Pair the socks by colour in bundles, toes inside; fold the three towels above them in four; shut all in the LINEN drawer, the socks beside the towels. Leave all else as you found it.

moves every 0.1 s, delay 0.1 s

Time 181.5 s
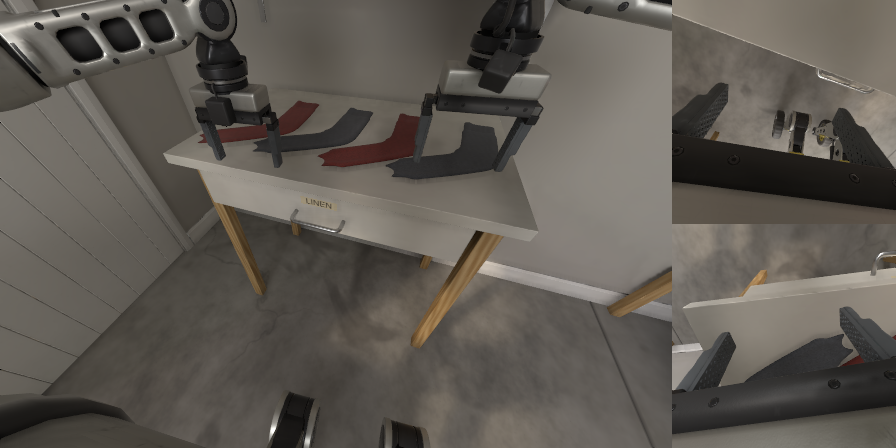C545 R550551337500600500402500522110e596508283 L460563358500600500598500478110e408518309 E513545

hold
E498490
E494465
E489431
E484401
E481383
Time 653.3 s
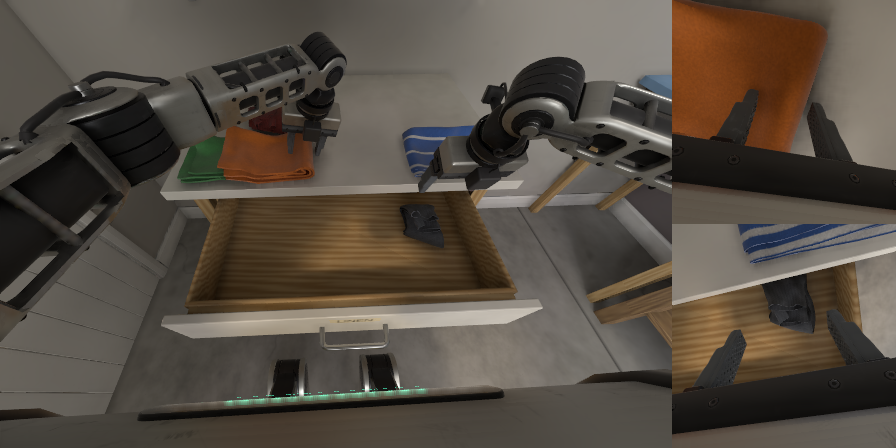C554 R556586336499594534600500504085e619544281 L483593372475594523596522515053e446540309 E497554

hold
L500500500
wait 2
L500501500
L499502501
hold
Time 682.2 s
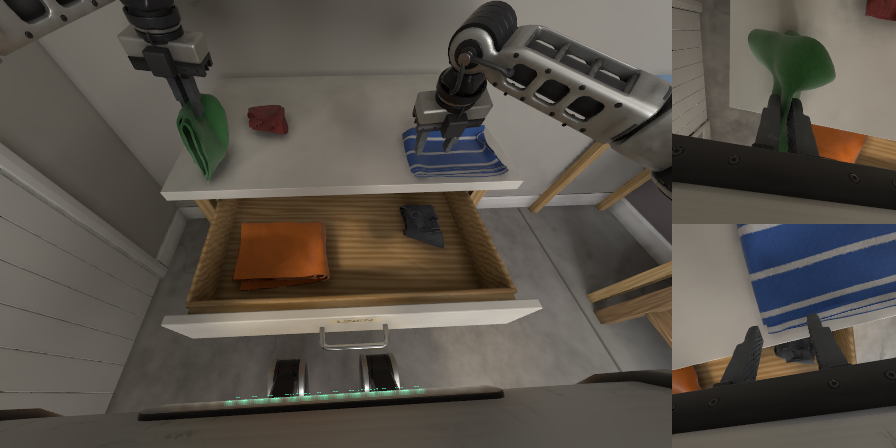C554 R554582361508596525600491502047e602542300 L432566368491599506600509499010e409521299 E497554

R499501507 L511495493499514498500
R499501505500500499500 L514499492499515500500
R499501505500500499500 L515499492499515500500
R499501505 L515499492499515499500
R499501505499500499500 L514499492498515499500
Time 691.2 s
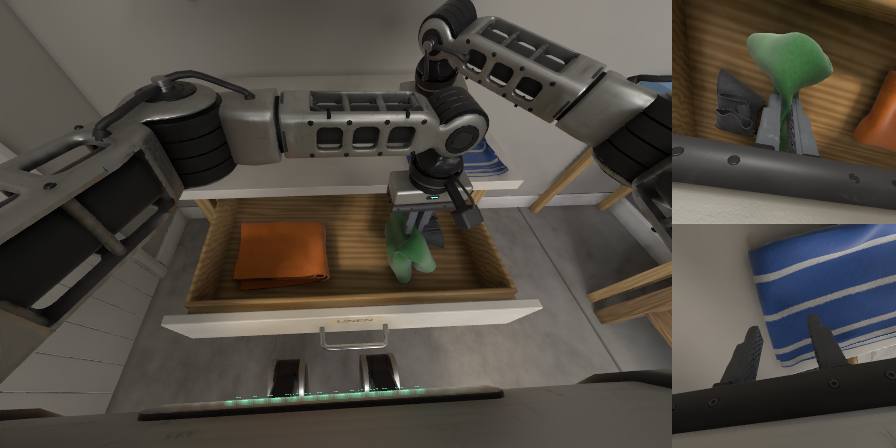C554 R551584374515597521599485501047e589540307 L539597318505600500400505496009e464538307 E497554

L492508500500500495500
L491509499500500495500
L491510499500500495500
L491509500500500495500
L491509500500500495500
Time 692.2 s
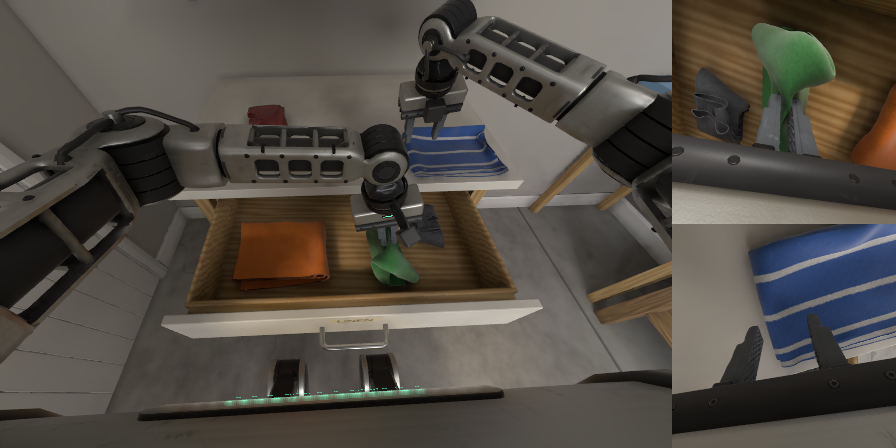C554 R551584374515597521599485501047e589540307 L529607318522597501403522496009e445547308 E497554

L491509499500500495500e484503498
L491508499500500496500e486502498
L491507500500500496500e485507496
L492508500500500496500e485509495
L492508500500500496500e487506496
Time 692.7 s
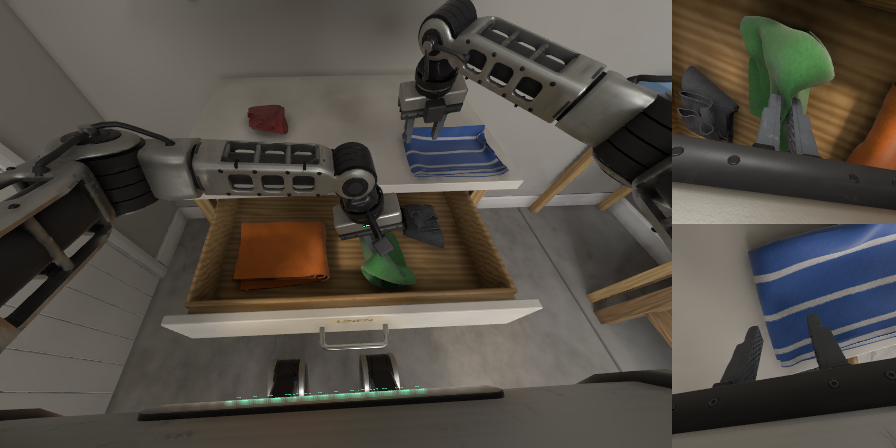C554 R551584374515597521599485501047e589540307 L524612317530595501405530496009e437550306 E497554

L491508499500500496500
L491508499500500495500
L491508500501500495500
L491508500501500496500
L492508500500500496500
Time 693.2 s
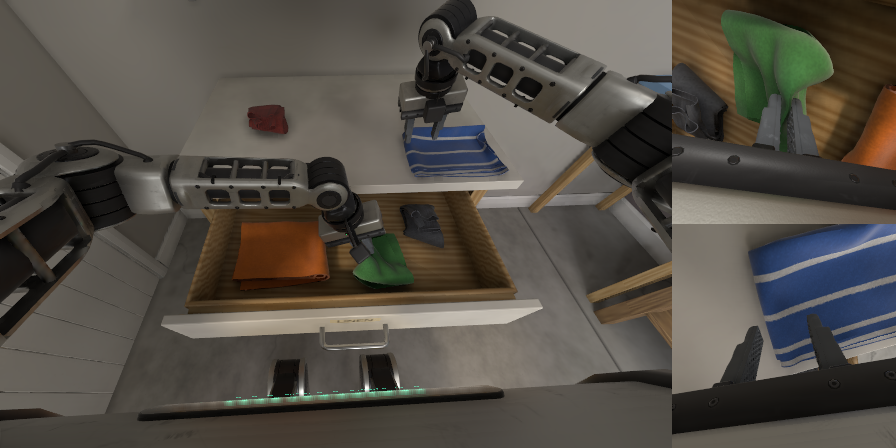C554 R551584374515597521599485501047e589540307 L519616317538593501407538496009e428553303 E497554

L492508500500500496500
L491508500500500496500
L491508499500500496500
L492508499500500496500
L492507500500500496500
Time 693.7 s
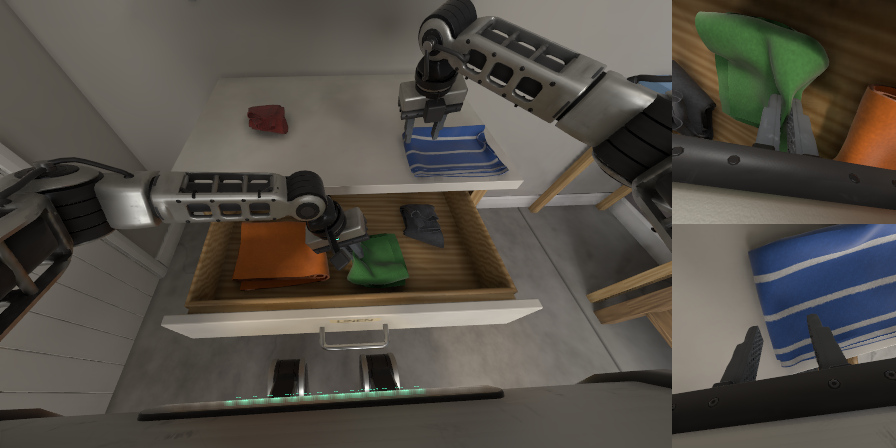C554 R551584374515597521599485501047e589540307 L514621317544590501410544496009e421557300 E497554

L495505500
hold
hold
hold
L500499500500500500529
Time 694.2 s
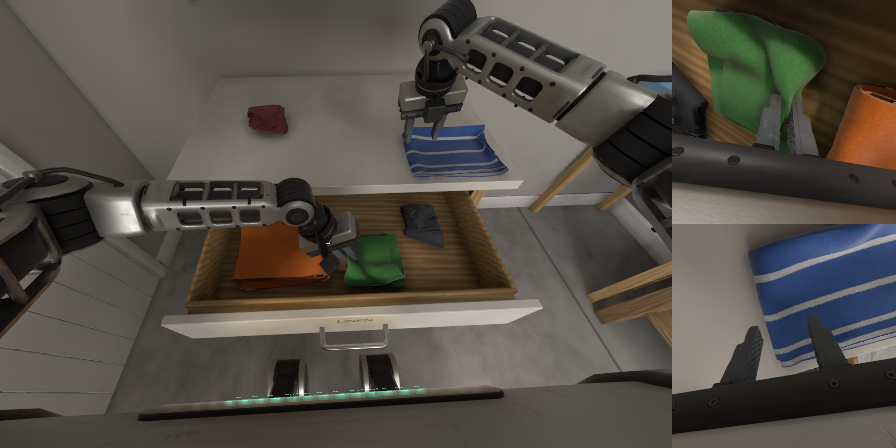C554 R551584374515597521599485501047e589540307 L512623317547588501412547496009e418558298 E497554

hold
hold
hold
hold
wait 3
L496497500
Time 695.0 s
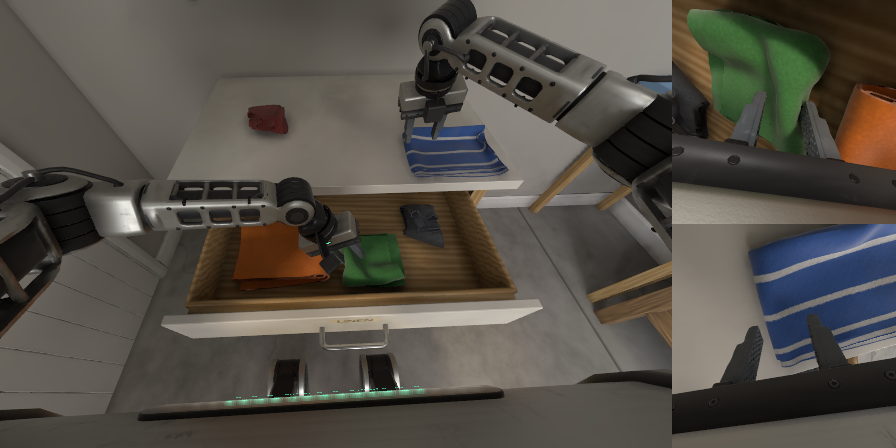C554 R551584374515597521599485501047e589540307 L512622317547588501412547496038e418558298 E497554

L492494500501500499500
L490492500
L490492500
L491492500
L491491500
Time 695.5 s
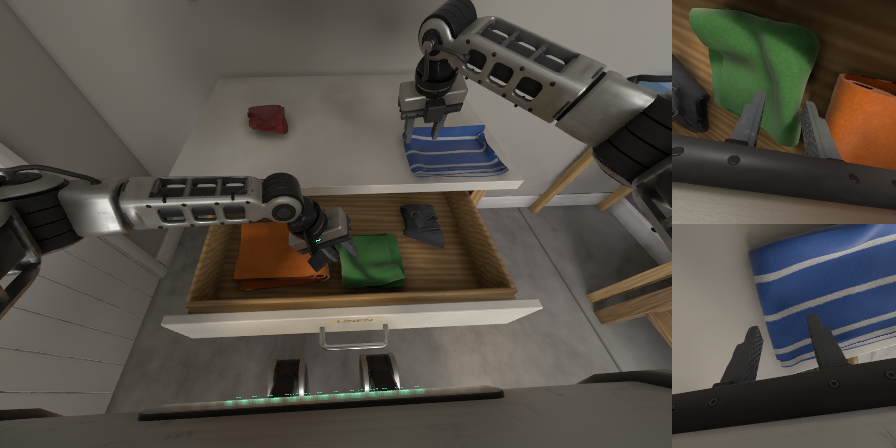C554 R551584374515597521599485501047e589540307 L508619317547588502412548496038e414556296 E497554

L490485501501500503500
L490479501501500505500
L490476501501500506500
L490475502501500506500
L491475502501500506500
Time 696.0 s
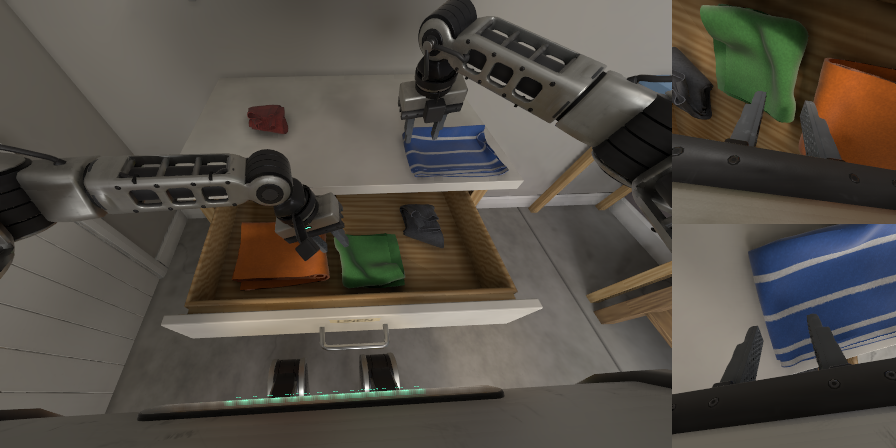C554 R551584374515597521599485501047e589540307 L502608317541591504409541497038e410550297 E497554

L491478501501500506500
L495486501501500504500
hold
L500500500
hold
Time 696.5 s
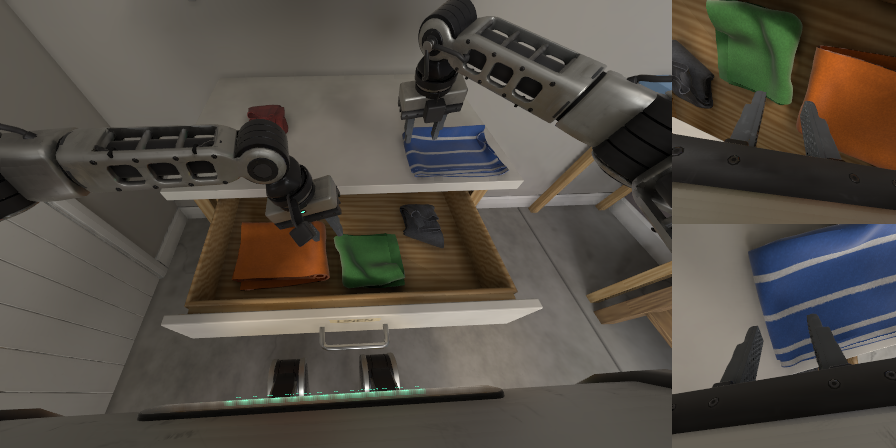C554 R551584374515597521599485501047e589540307 L499601318535594506406535497038e410543299 E497554

L498499501500500501540
L491491511503500504540
L484483521507499507540
L480480525508499508540
L479479525508499508532
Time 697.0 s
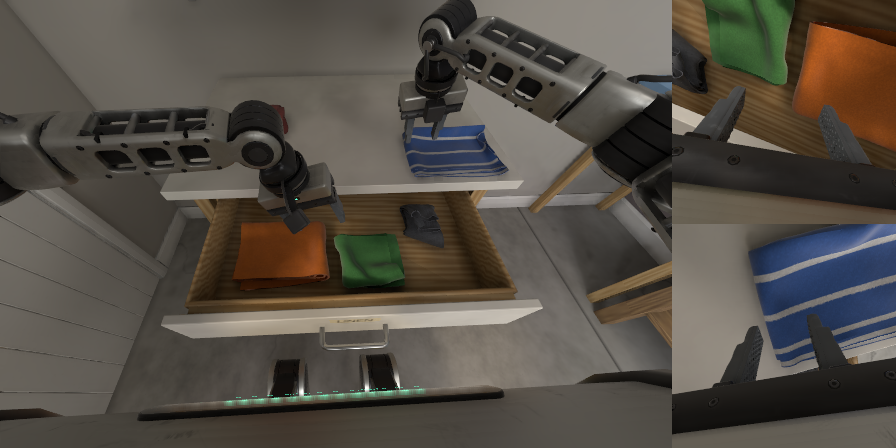C554 R551584374515597521599485501047e589540307 L494596324528595512404528499092e409540299 E497554

L479479525509498508500e497480500
L479479525509498509500e497479500
L479479525508499509500
L480480527508499508500
L482486533510498506500
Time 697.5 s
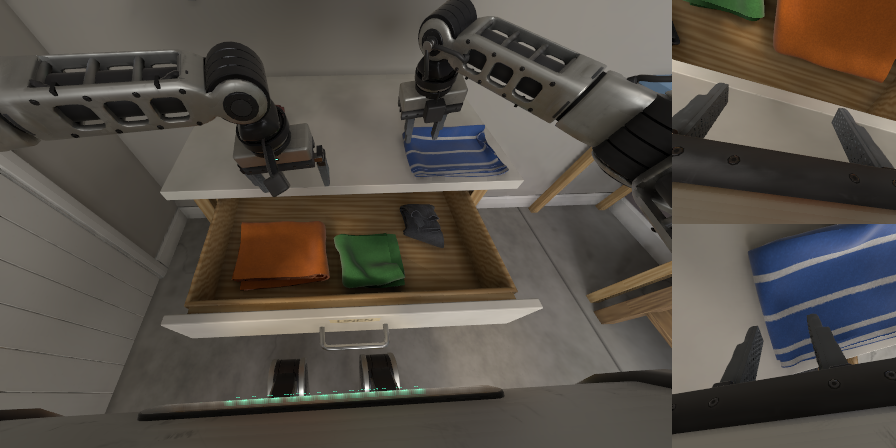C554 R551584374515597521599485501047e589540307 L482584338512595528401513500110e408529299 E497554

L483494538511497504500
L483497541511497503500
L483497542511497503500
L484497542511497503500
L484497541511497503500
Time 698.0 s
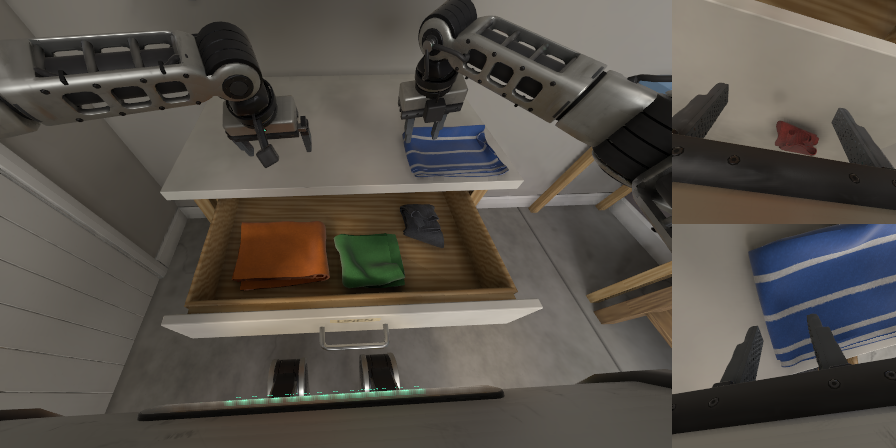C554 R551584374515597521599485501047e589540307 L473580360503588547400505496110e408527299 E497554

L484496541511497503500e505500503
L483496541511497502500e505500503
L484496541511497502500e507501504
L484496541511497503500
L484495541512497503500
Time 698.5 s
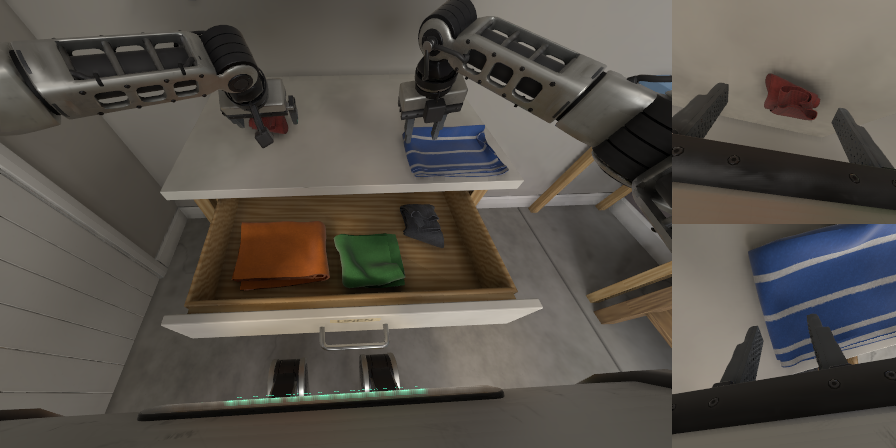C554 R551584374515597521599485501047e589540307 L464578383495577563400502491110e411528301 E497554

L485496538511497503500
L491498523
L498500507502500500500
L500500500
hold
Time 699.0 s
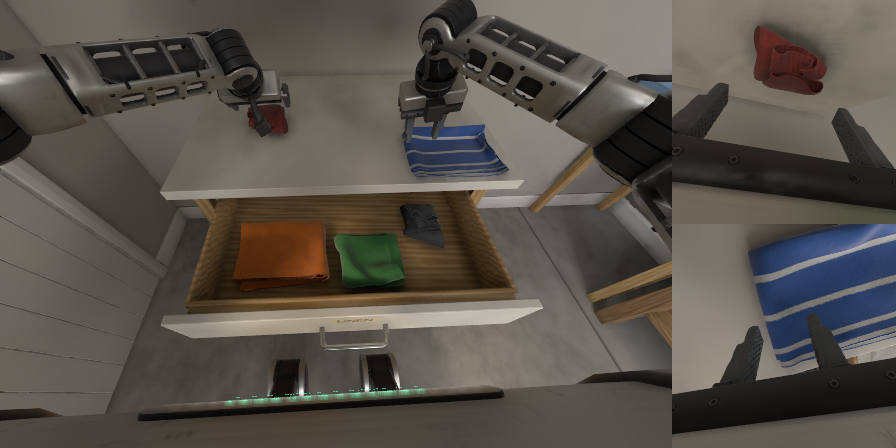C554 R551584374515597521599485501047e589540307 L458577396491569572401500488110e416530303 E497554

L500501501
L498507507
L497513513499501500500
L497516516498502500500
L497516516498502499500
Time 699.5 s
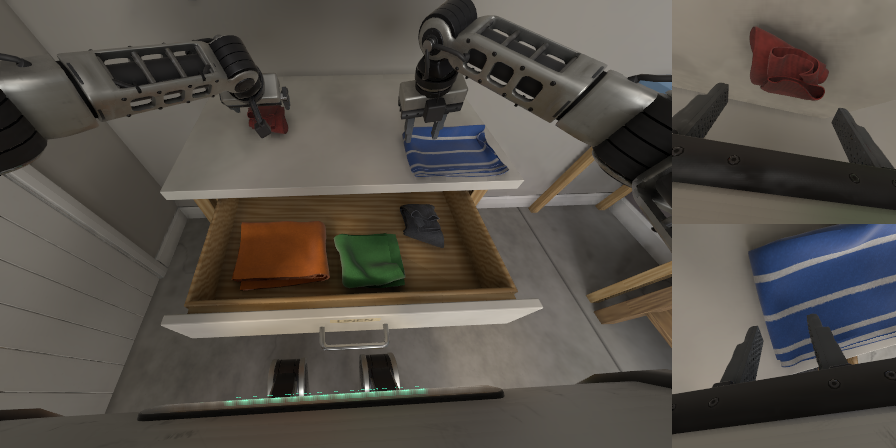C554 R551584374515597521599485501047e589540307 L458581400492570571401500489110e418531304 E497554

L498514513
L498511511
L499510510
L499510510
L499510510
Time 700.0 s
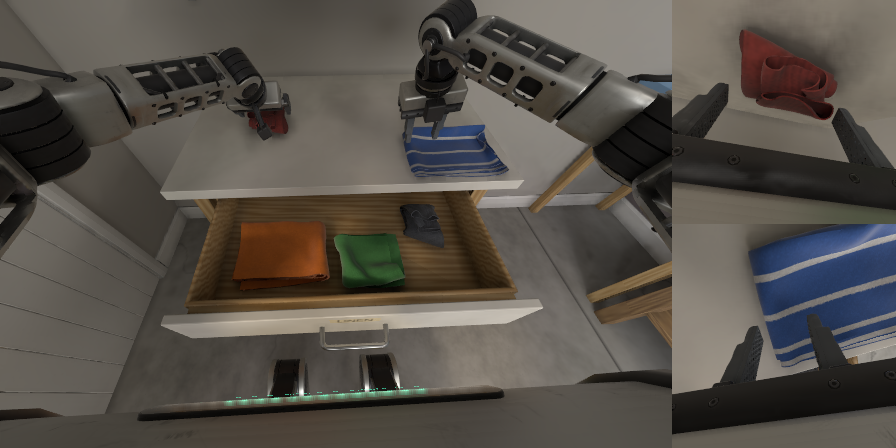C554 R551584374515597521599485501047e589540307 L456588407493571570400500490110e424536306 E497554

L499509510
L499510510
L499511510
L499510511
L499509510
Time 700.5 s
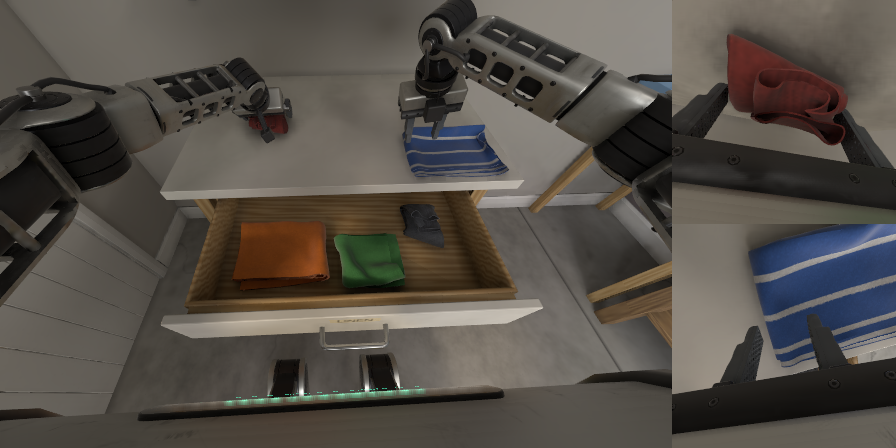C554 R551584374515597521599485501047e589540307 L456594412493571570400500490110e432540308 E497554

L500506506
hold
hold
hold
L500500500500500500496
hold
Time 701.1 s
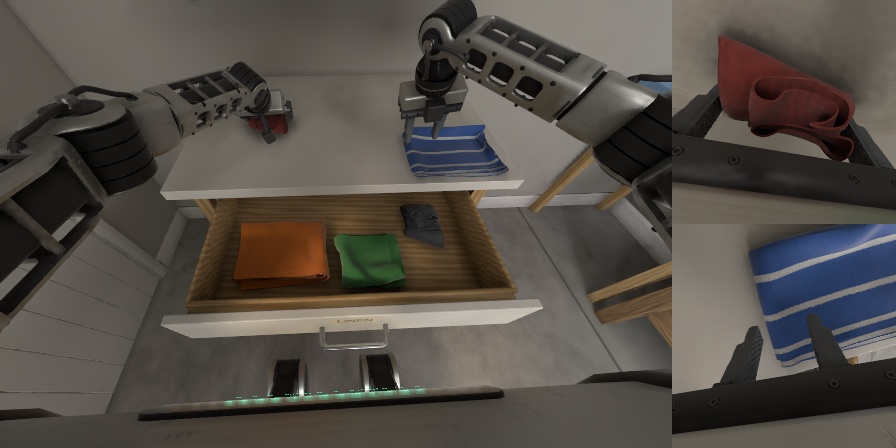C554 R551584374515597521599485501047e589540307 L456596415493571571400500490110e438542308 E497554

L500500500500500500496
hold
L500500500500500500496
hold
L500500500500500500496
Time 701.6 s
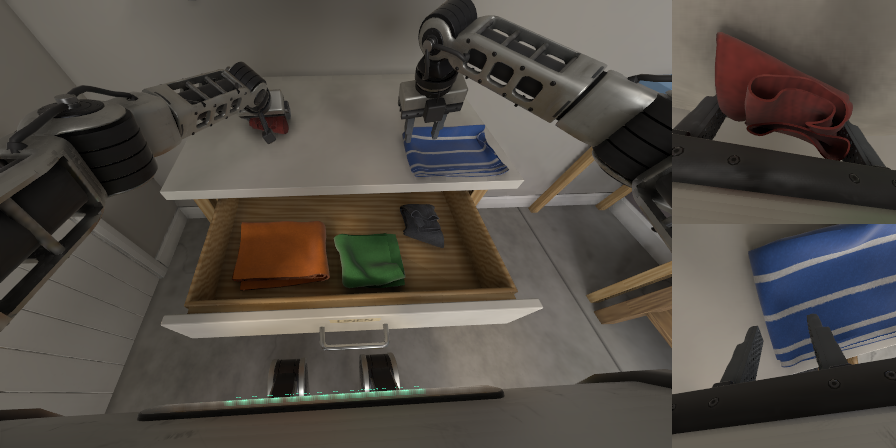C554 R551584374515597521599485501047e589540307 L456596415493571571400500490098e438542308 E497554

hold
L500500500500500500496
hold
L500500500500500500496
hold
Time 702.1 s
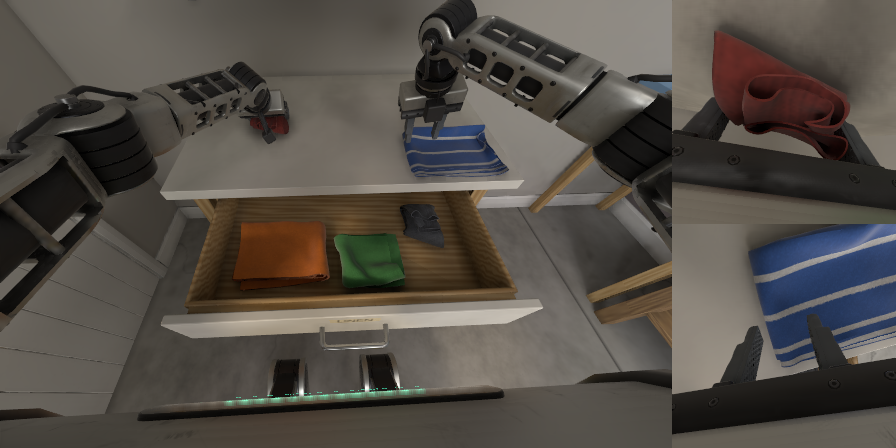C554 R551584374515597521599485501047e589540307 L456596415493571571400500490090e438542308 E497554

L500500500500500500496
hold
L500500500500500500496
hold
L500500500500500500496
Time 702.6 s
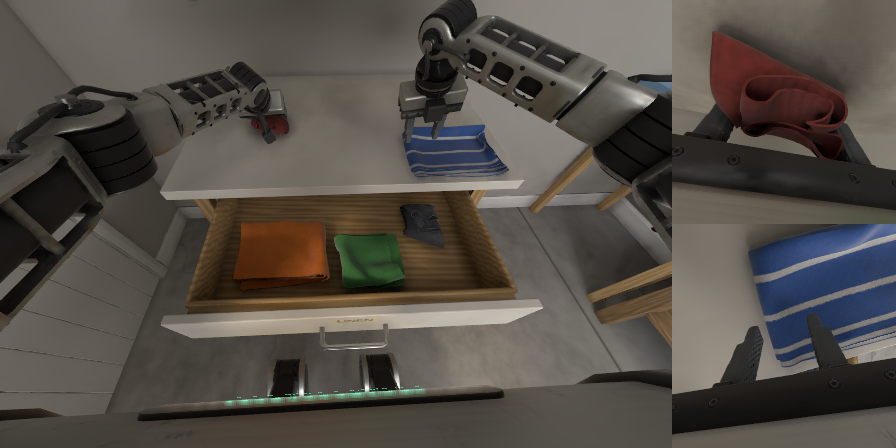C554 R551584374515597521599485501047e589540307 L456596415493571571400500490078e438542308 E497554

hold
L500500500500500500496
hold
L500500500500500500496
hold
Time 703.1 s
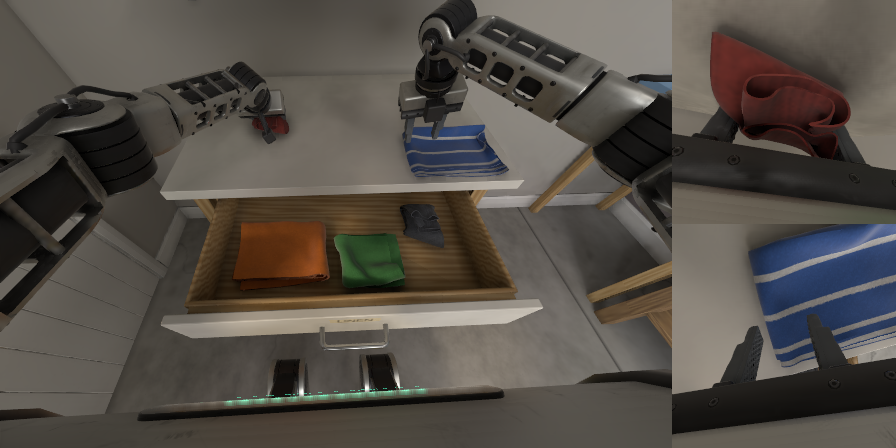C554 R551584374515597521599485501047e589540307 L456596415493571571400500490071e438542308 E497554

L500500500500500500496
hold
L500500500500500500496
hold
L500500499500500500496
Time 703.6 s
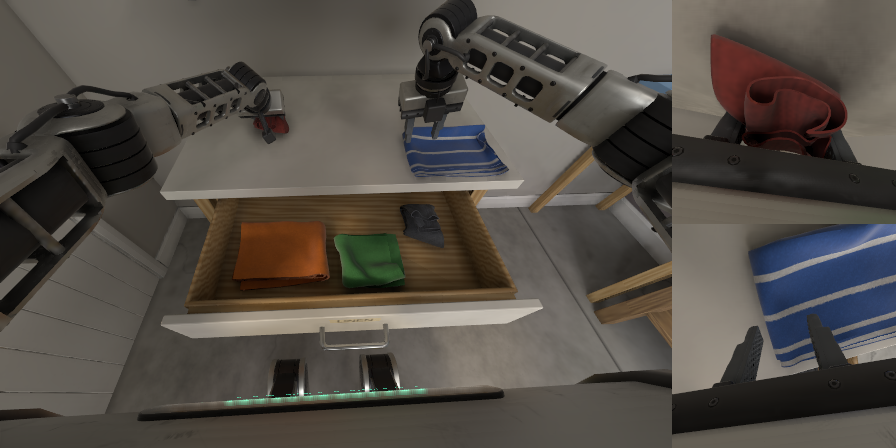C554 R551584374515597521599485501047e589540307 L456596415493570571400500490059e438542308 E497554

hold
L500500500500500500496
hold
L500500500500500500496
hold
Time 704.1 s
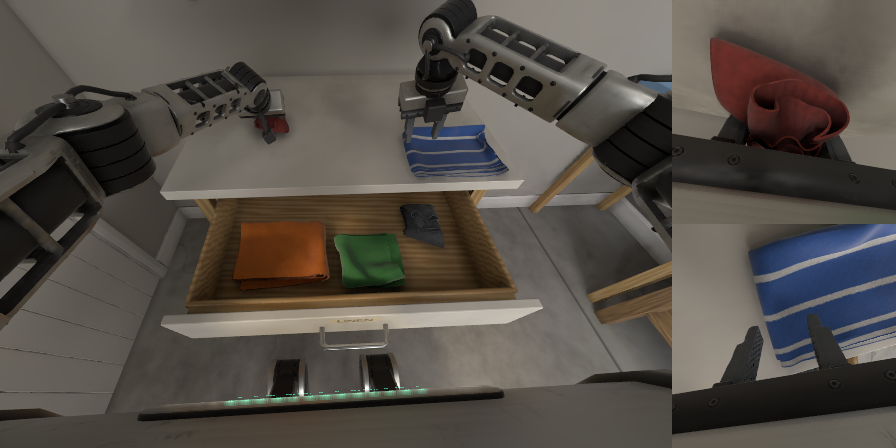C554 R551584374515597521599485501047e589540307 L456596414493570571400500490052e438542308 E497554

L499500500500500500496
hold
L500500500500500500496
hold
L500500500500500500496
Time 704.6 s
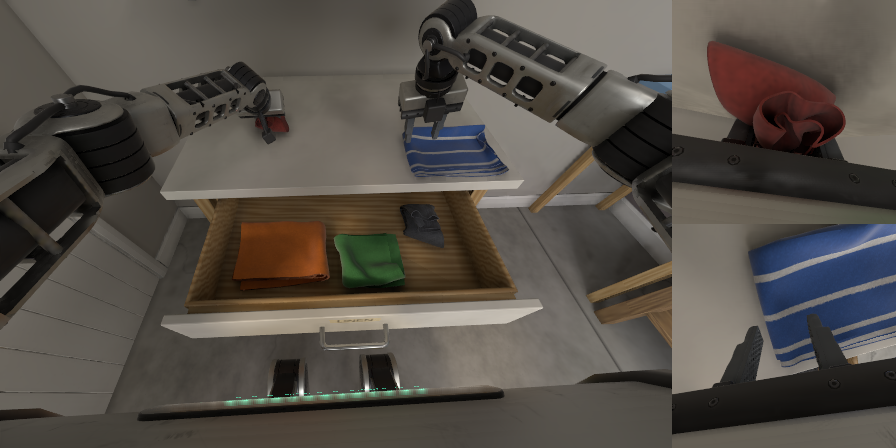C554 R551584374515597521599485501047e589540307 L456596414493570571400500490041e438542308 E497554

hold
L500501500500500500496
hold
L500500500500500500496
hold
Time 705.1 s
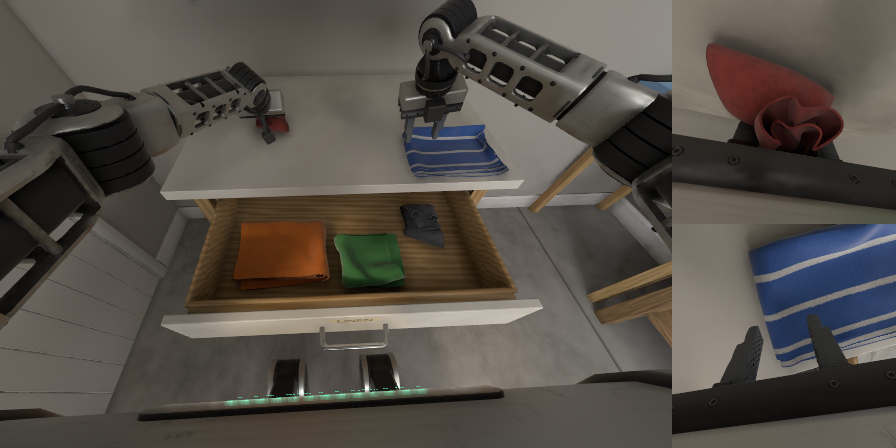C554 R551584374515597521599485501047e589540307 L456596414493570571400500490035e438542308 E497554

L500500500500500500496
hold
L500501500500500500496
hold
L500501500500500500496
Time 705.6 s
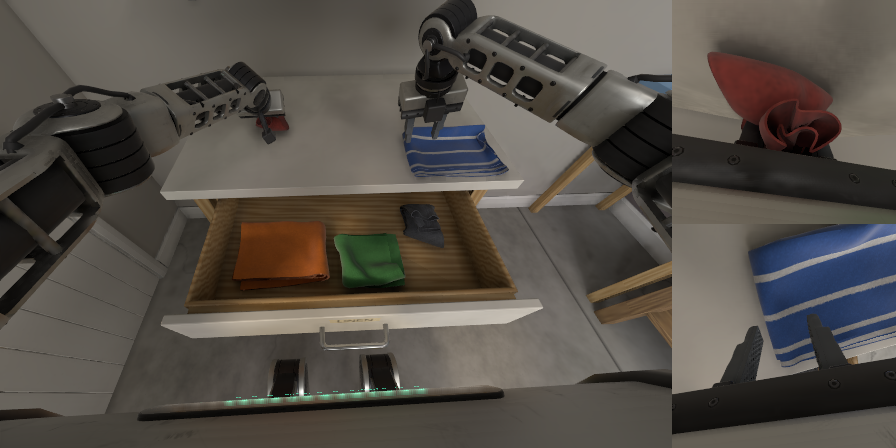C554 R551584374515597521599485501047e589540307 L456596414493570571400500490028e438542308 E497554

hold
L500500501500500500496
hold
L500501500
hold
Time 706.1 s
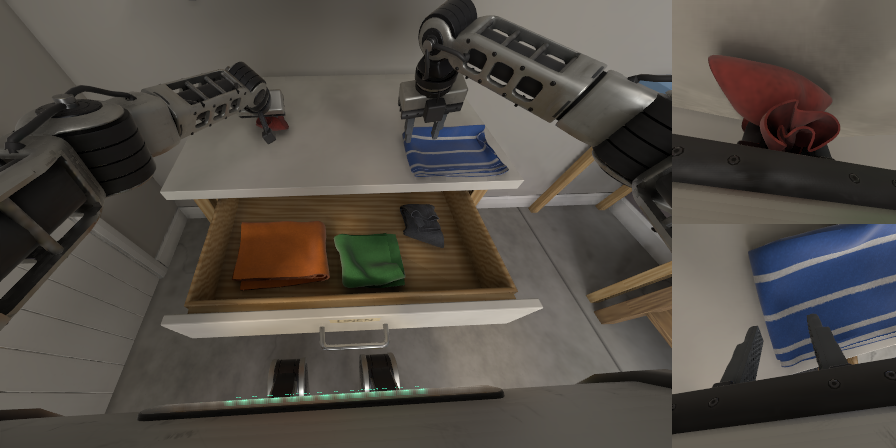C554 R551584374515597521599485501047e589540307 L456595415493570571400500490025e438542308 E497554

L500501500500500500496
hold
L500500500500500500506
hold
L500501500500500500506
L500501500
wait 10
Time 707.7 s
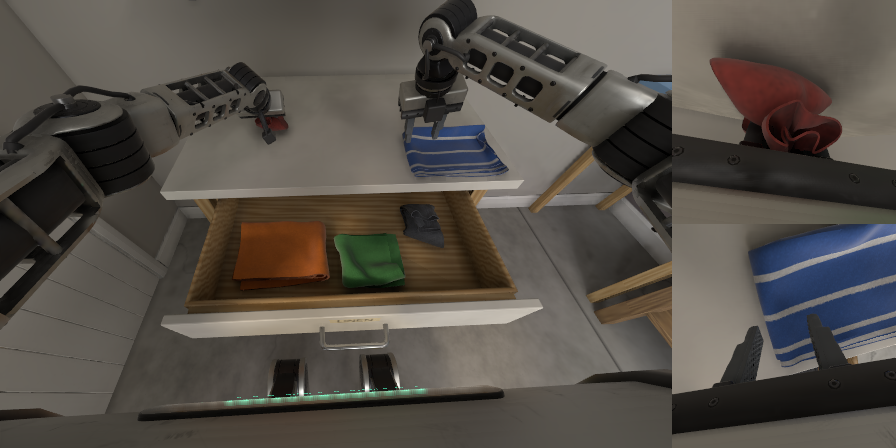C554 R551584374515597521599485501047e589540307 L456596414493570571400501490023e438542308 E497554

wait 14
L500494497499500501505
L501488493
L501485492500500500505
L500485492
L500486492
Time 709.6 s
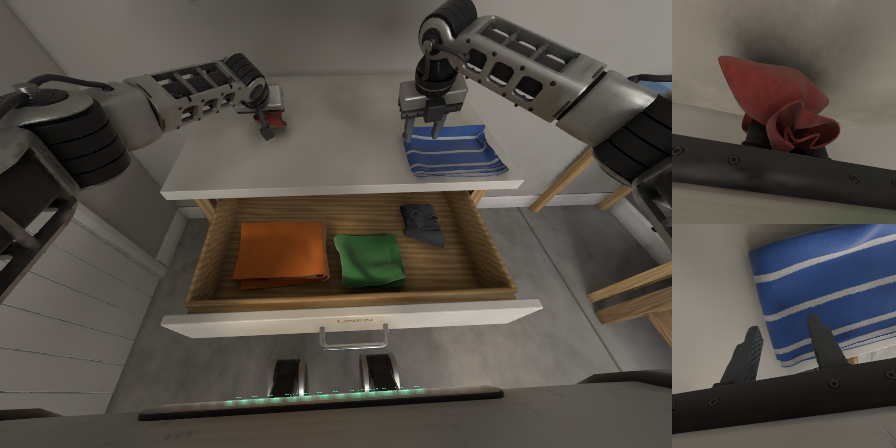C554 R551584374515597521599485501047e589540307 L456591411493571571400500490021e432539308 E497554

L501485492e488487499
L502486491
L503486490499501500500
L509490484499503501500
L516492478499505500500
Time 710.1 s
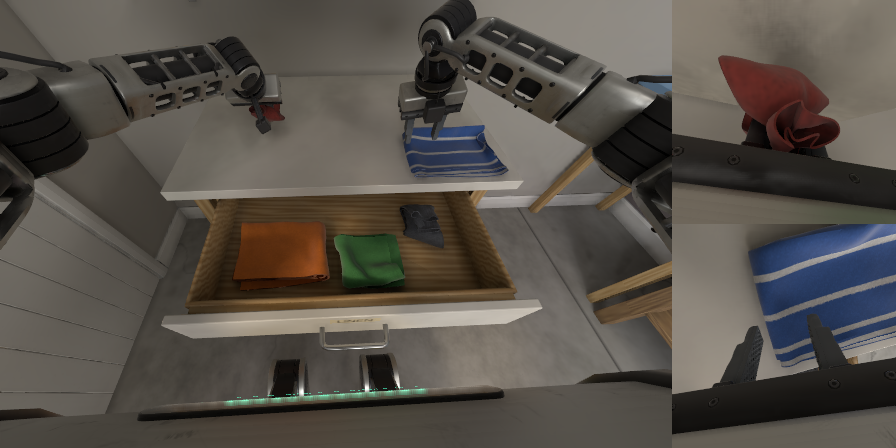C554 R551585374515597521599485501047e589541307 L457583406494571570400500491021e425534306 E497554

L519495474499506500500
L520495474499507500500
L520495474499507500500
L520495474498507500500
L519495474498506500505
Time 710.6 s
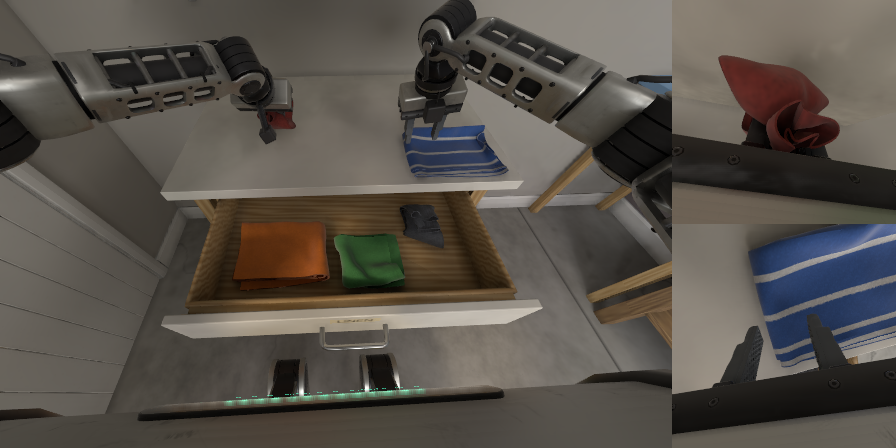C554 R551585374515597521599485501047e589541307 L468580392502572570400499503021e417531303 E497554

L520494474499506500500
L520494474499507500500
L520495474499507500500
L519495474499507500500
Re500501500 L519494474498507500500e498492499
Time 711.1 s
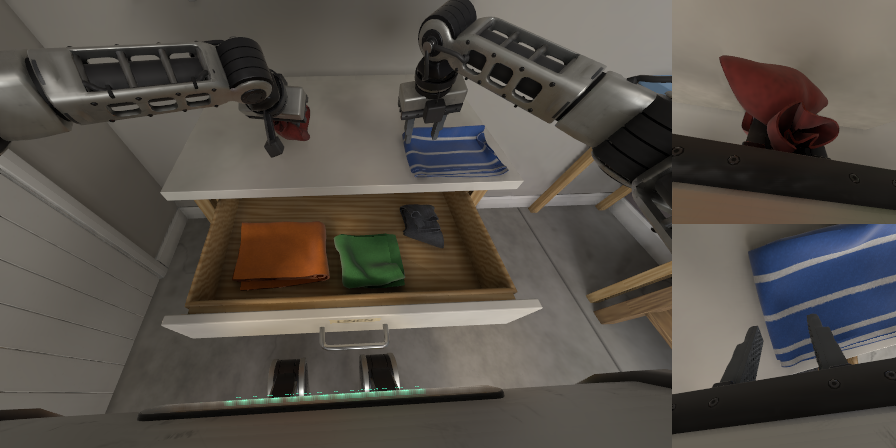C554 R551585374515597521599485501047e589541307 L479577377510573567401500516020e413529302 E497554

L520494473498506500500
L521496473499507500500
L522499475499509501500
L524501477498511501505
L526503478498511501500
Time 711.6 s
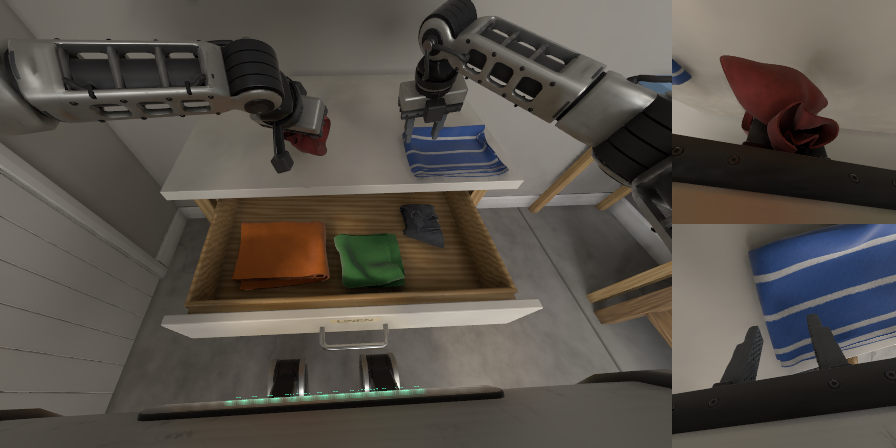C554 R551584374515597521599485501047e589541307 L490575363519575563405499530020e413526301 E497554

L526504478498511501500
L526504477498512501500
L525503477498512501500
L525503477498512501500
L525503477498512501500
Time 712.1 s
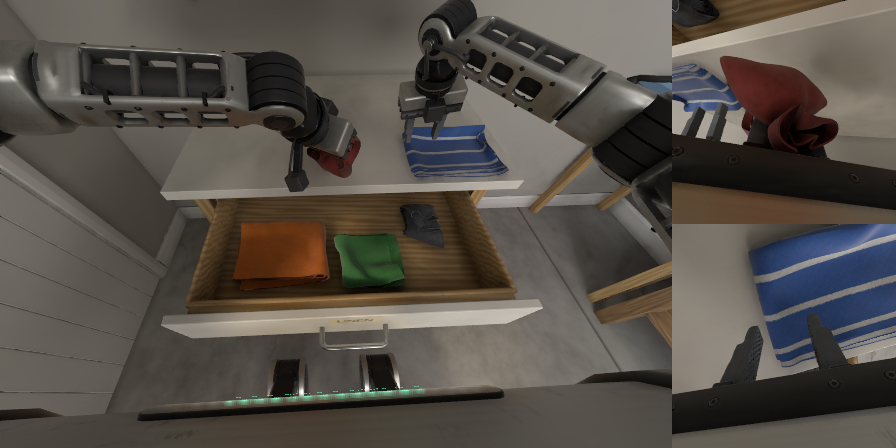C554 R551584374515597521599485501047e589541307 L504577350531578555413499550019e417526304 E497554

L525504477498512501500
L523503479498511501500
L514502487499506500500
L504500496500502500505
L500500499
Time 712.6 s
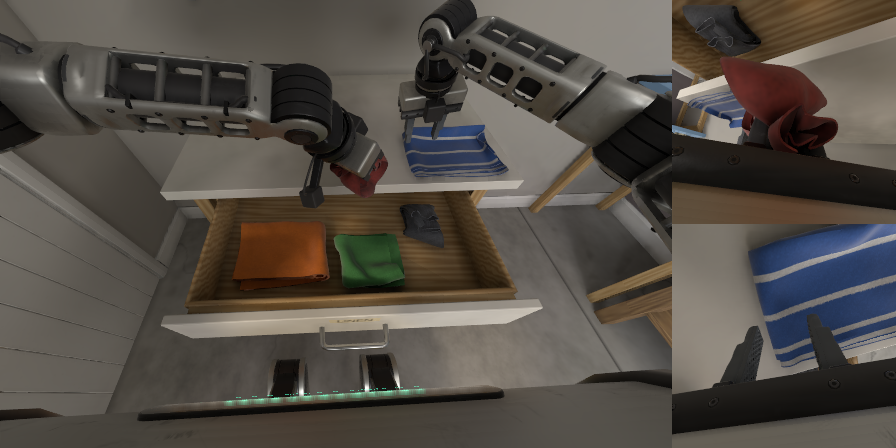C554 R551584374515597521599485501047e589541307 L515578340538579547423499564019e423526306 E497554

L500500500
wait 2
L511501490499505500500
L522503480498510501500
L525503476498512501500
L524504477498511501500
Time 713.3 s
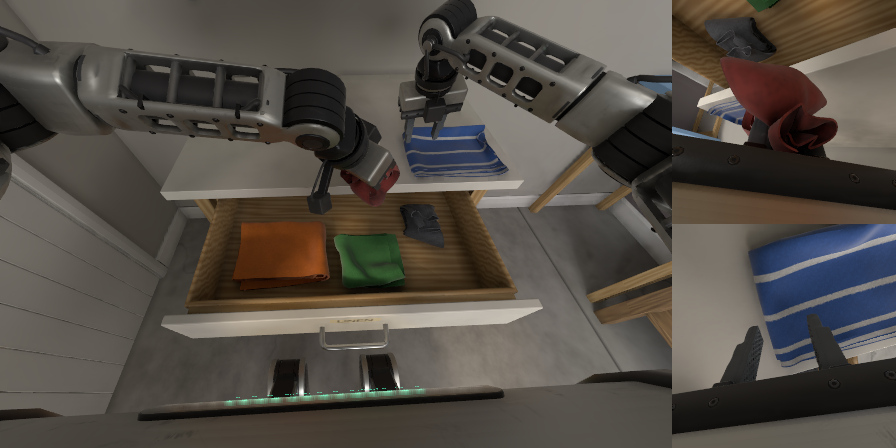C554 R551584374515597521599485501047e589541307 L521579334542581542429499571018e426526307 E497554

L522509481497510500500
L520514486496509499500
L518516489495508499500
L518516488494508499500
L518516488495507499500
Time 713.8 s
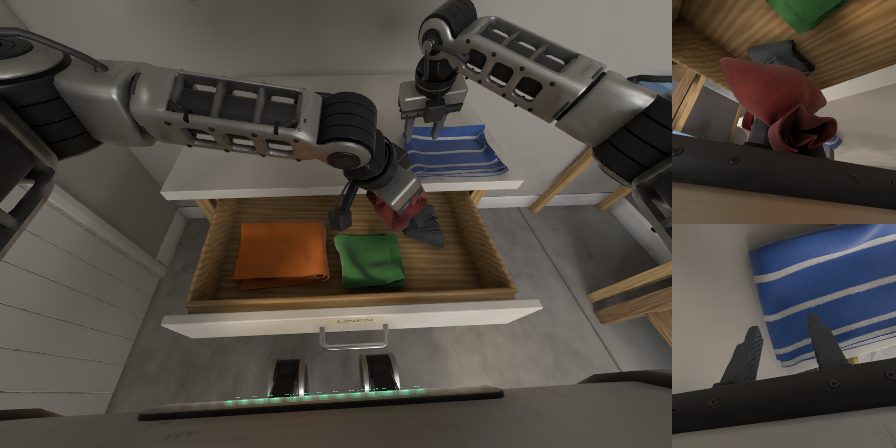C554 R551584374515597521599485501047e589541307 L533585326548583528443505582018e434530309 E497554

L518516488495507499500
L518516488495508499500
L518515488495508499500
L518515488495508499500
L518516488495508499500
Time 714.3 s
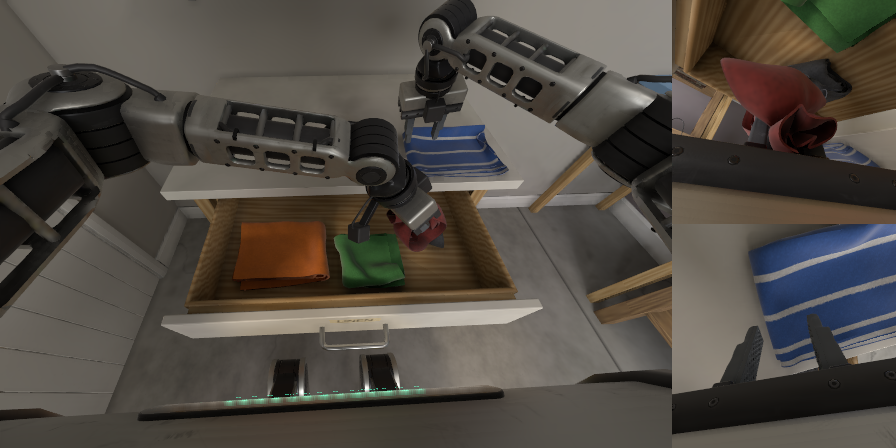C554 R551584374515597521599485501047e589541307 L543594319552584512455515588018e442536309 E497554

L518515488495508499500
L517515489495507499500
L514514493497504499500
L511512497
L509512498
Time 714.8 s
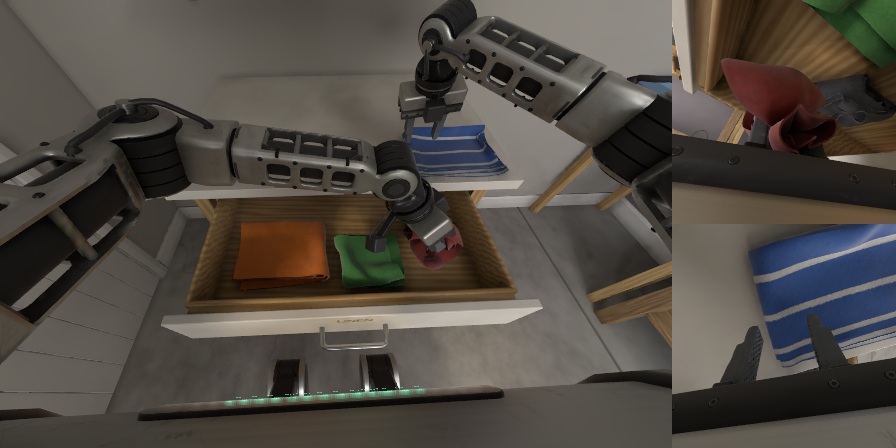C554 R551584374515597521599485501047e589541307 L552602314554584500465522591018e450543308 E497554

L508512499
L508512499e510504498
L509511499
L509512499
L509512499
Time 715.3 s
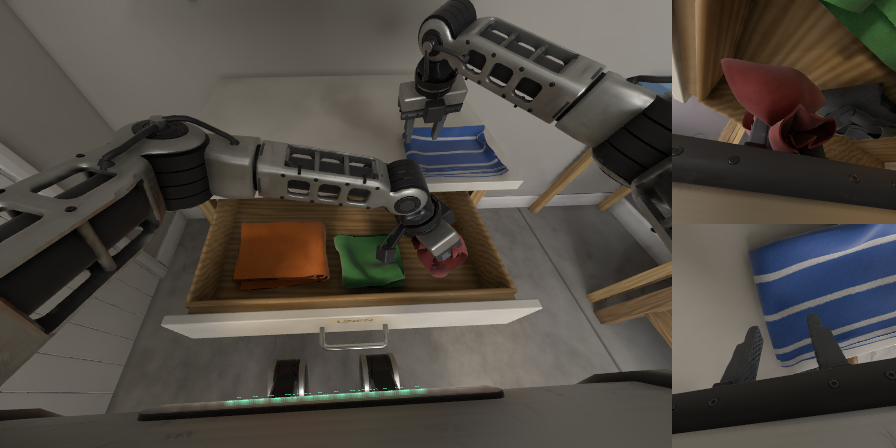C554 R551585374515597521599485501047e589541307 L557609313554584500465522591018e456547307 E497554

L509512499
L509511498
L509512498
L509512499
L509512499
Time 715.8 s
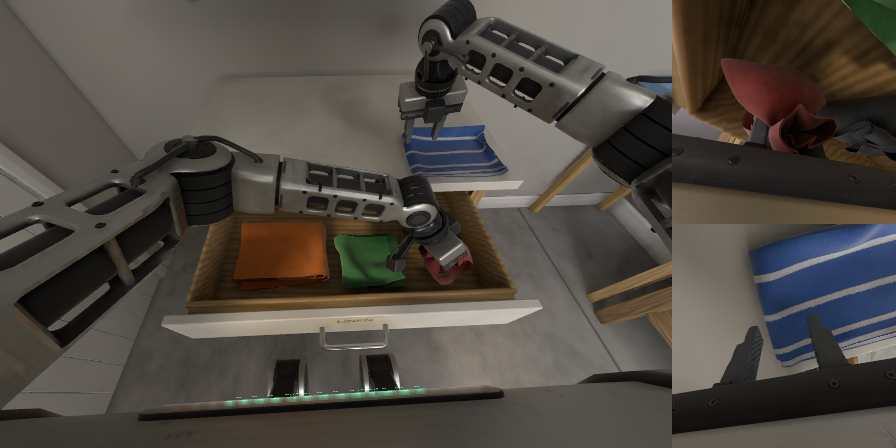C554 R551585374515597521599485501047e589541307 L562616312554584500465522591018e462551305 E497554

L509511499
L509511499
L508511498
L505507499
hold
